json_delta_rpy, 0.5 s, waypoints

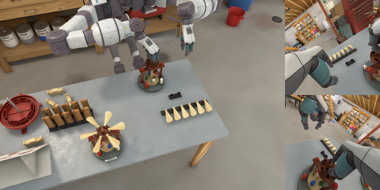R 610 -13 238, 4 3 -100, 94 33 5, 6, tips 21 40 153, 23 78 154, 9 56 79. L 658 196 273, 5 -2 -100, -99 13 -5, 22, tips 21 -28 153, 22 -87 155, 9 -54 93. Base. Camera 1475 -479 1299, -50 23 -83, 42 91 0

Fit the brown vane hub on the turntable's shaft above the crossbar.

{"right": {"position": {"x": -0.9, "y": 1.1, "z": -25.5}, "rotation": {"roll": -0.4, "pitch": 0.0, "yaw": -0.1}, "grip": 0.00, "thumb": {"thumb_x": 3.4, "thumb_y": 19.7, "thumb_z": -6.7}, "index": {"index_x": 2.8, "index_y": -18.7, "index_z": -6.0}, "middle": {"middle_x": 0.0, "middle_y": 0.0, "middle_z": -0.1}}, "left": {"position": {"x": 0.2, "y": 0.2, "z": -0.2}, "index": {"index_x": 0.1, "index_y": -0.2, "index_z": -0.6}, "middle": {"middle_x": 0.0, "middle_y": -0.1, "middle_z": -0.3}}, "base": {"forward": 0.1, "left": 0.0, "turn_left": 0.0}}
